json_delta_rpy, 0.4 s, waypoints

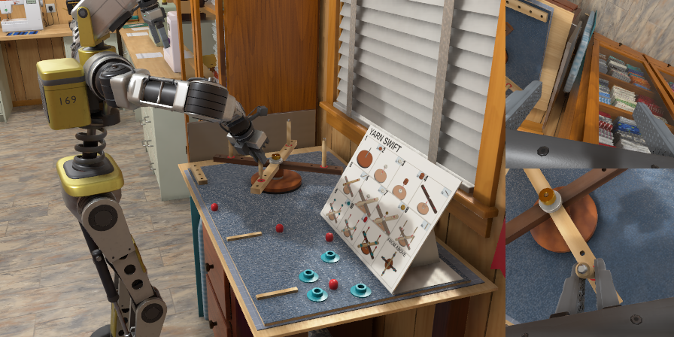R 439 -219 162, 52 25 -82, 43 -90 0, 13. L 324 340 437, 26 0 -97, 0 100 0, 110. Base. Camera -227 -1614 778, 38 84 -39, 90 -43 -2

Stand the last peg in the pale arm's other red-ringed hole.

{"right": {"position": {"x": 0.1, "y": 2.0, "z": -12.3}, "grip": 0.00}, "left": {"position": {"x": 0.1, "y": 0.0, "z": -0.1}}, "base": {"forward": -0.1, "left": 0.0, "turn_left": 0.0}}
